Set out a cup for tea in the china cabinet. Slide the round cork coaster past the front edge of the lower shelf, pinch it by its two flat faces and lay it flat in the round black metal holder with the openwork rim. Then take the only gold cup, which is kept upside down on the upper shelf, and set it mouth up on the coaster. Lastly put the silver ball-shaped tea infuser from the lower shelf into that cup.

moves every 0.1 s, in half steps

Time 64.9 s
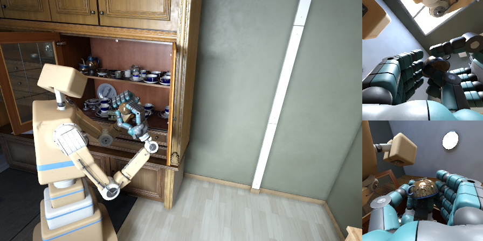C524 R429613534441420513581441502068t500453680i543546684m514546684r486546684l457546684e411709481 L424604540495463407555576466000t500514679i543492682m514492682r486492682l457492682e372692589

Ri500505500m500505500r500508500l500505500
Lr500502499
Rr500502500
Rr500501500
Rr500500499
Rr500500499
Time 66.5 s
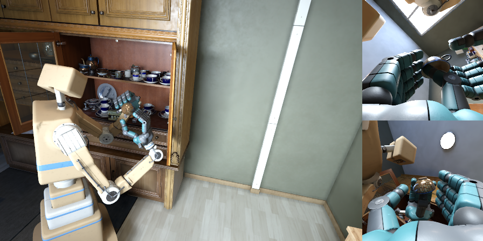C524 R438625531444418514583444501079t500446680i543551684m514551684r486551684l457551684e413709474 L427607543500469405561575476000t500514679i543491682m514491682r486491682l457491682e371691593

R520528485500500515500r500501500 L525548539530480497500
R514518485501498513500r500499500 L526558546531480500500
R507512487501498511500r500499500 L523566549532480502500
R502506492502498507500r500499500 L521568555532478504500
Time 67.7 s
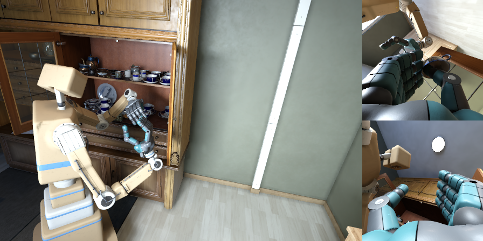C524 R443631522452413511588452503079t500446680i543551684m514551684r486551684l457551684e409711467 L441649583544539419543570557000t500514679i543491682m514491682r486491682l457491682e351681627

R502512484500498500500r500499500 L497556594531478510500
R502514484500498500500r500499500 L492550597531478510500t500494498r500503499
R500514484r500500499 L488548598531478510500
R502512484500498500500r500500499 L483544601532478510500
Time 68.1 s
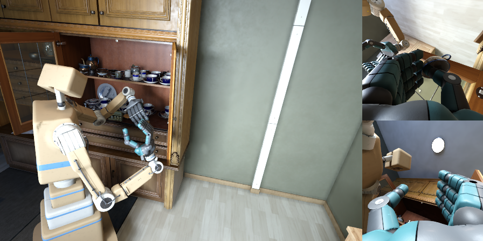C524 R445634518452413511588452504079t500446680i543551684m514551684r486551684l457551684e410711463 L440660604551559438528557577000t500514679i543491682m514491682r486491682l457491682e342677635

R502512484r500501500 L480540602532478510500
R502514484500498500500r500501500 L474534603531480510500
R502514482500498502500r500501500 L470530604531482510500
R502514482r500500499 L463522604532482512500
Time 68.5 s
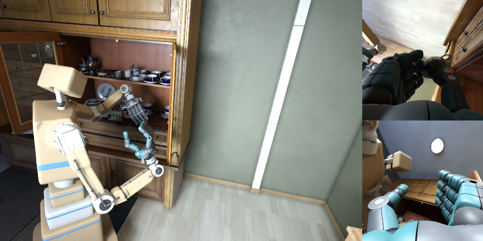C524 R446636514453412511588453505079t500446680i543551684m514551684r486551684l457551684e410711459 L435668626553575460512540591000t500514679i543491682m514491682r486491682l457491682e334671641

R502512484r500500499 L460518603531480514500
R502512484500498502500r500499500 L454512602530480514500
R501512486r500501500 L450508601530482514500
R500510485r500501500 L444502597530482514500
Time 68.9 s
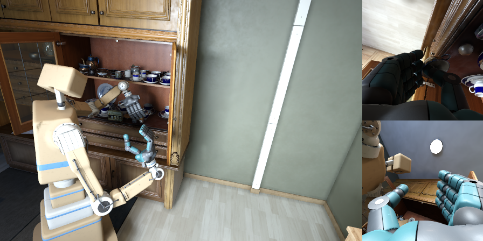C524 R448639511454412511589454506079t500446680i543551684m514551684r486551684l457551684e410710456 L427670646549585482498522598000t500514679i543491682m514491682r486491682l457491682e326664646

R501510486r500501500 L441500596527480515500
R501510486500498502500r500500499 L439496596525480515500
R501510486r500499500 L437494593525482515500
R501510488r500499500 L433494593525482517500
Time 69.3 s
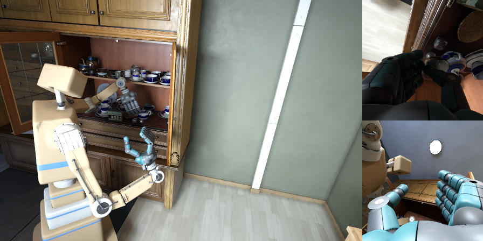C524 R449641507454412511589455506079t500446680i543551684m514551684r486551684l457551684e410710453 L413669669538592508481500598000t500514679i543491682m514491682r486491682l457491682e319657650

R501508488r500500499 L431496592525480517500
R501508488500500502500r500500499 L430498590525480515500
R501508488r500501500 L430500588525482515500
R498506491500498502500r500501500 L437506577521486514500
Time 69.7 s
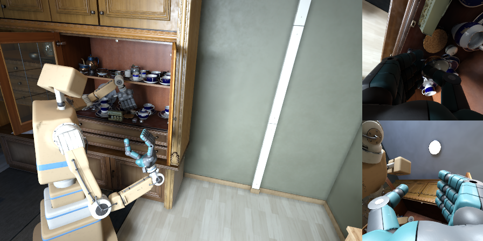C524 R450643505455411511589456506079t500446680i543551684m514551684r486551684l457551684e410710450 L399668688525593528469480593000t500514679i543491682m514491682r486491682l457491682e312652651

R500504494r500501500 L447516563517488513500
R499504498r500500499 L465530539513492507500r500504499
Rr500500499 L484542515
Rr500499500 L496548501
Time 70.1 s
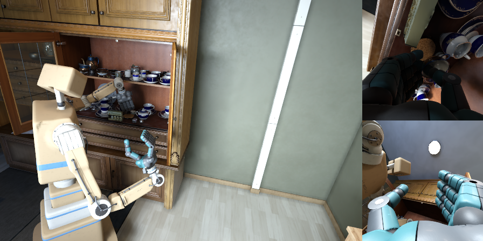C524 R450643504456411511590456507079t500446680i543551683m514551683r486551683l457551683e410710449 L394674695519592535466473590000t500514679i543491682m514491682r486491682l457491682e309654651

Rr500501500 L496546499
Rr500501500 L496532499
Rr500501500
Rr500500499
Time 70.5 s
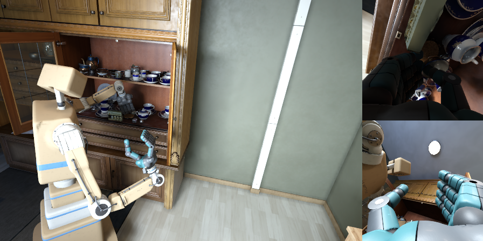C524 R450643504456411511590456507079t500446680i543551684m514551684r486551684l457551684e410710449 L394680695519592535466473590000t500514679i543491682m514491682r486491682l457491682e308658649

Rr500499500
Rr500499500 L493502502
Rr500500499
R496500499r500500499
R498498500r500500499
Rr500501500
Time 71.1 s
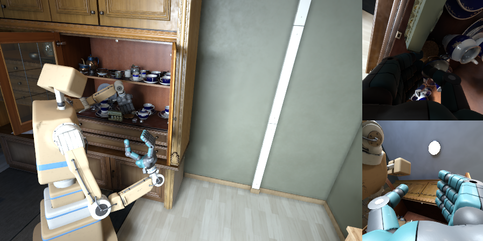C524 R450643504456411511590456507079t500446680i543551683m514551683r486551683l457551683e410710449 L394679695519592535466473590000t500514679i543491682m514491682r486491682l457491682e308658649

Rr500501500
Rr500501500
Rr500501500
Rr500499500 L494506500498500500500
Rr500499500 L494520499497498497500
Rr500499500 L494528499495498497500
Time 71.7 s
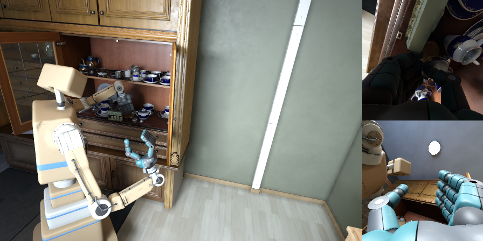C524 R450643504456411511590456507079t500446680i543551684m514551684r486551684l457551684e410710449 L394681694520592534466474590000t500514679i543491682m514491682r486491682l457491682e308658649

R496502501r500500499 L492526500495498497500
Rr500500499 L492520500
Rr500500499 L494518500
Rr500501500 L496514501
